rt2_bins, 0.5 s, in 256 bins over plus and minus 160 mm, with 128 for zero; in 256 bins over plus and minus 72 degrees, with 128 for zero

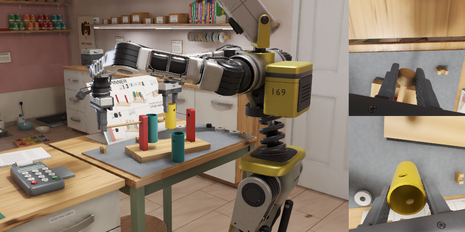R 515 -139 1009, -2 2 -100, 9 100 2, 49. L 536 268 1011, 1 0 -100, 91 -42 1, 27. Base. Camera -492 1272 1390, 56 -80 -23, -82 -57 -1

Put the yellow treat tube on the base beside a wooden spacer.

0 83 196 130 128 126 199 153 128 128 128 128 128 128 255 128 128 128
